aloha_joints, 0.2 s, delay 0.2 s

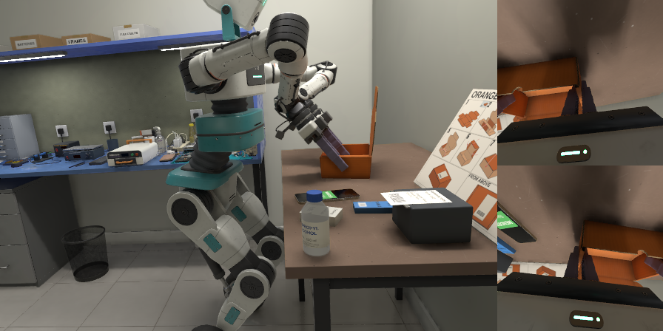R joints 103 26 -125 134 -140 78 -58, 428 -104 41, 62 1 -78, -1 100 0, 8. L joints 87 27 -110 132 -143 90 -68, 425 83 37, 62 1 -79, -1 100 1, 8. Torso joints 271. Base. Camera 492 -1135 303, -32 92 -23, 95 31 -8
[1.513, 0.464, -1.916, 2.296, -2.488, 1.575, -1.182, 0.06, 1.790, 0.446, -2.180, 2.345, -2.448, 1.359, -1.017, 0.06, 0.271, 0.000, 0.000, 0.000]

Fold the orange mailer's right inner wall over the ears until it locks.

[1.514, 0.466, -1.910, 2.295, -2.481, 1.569, -1.183, 0.17, 1.798, 0.445, -2.172, 2.341, -2.423, 1.355, -1.027, 0.00, 0.271, 0.000, 0.000, 0.000]
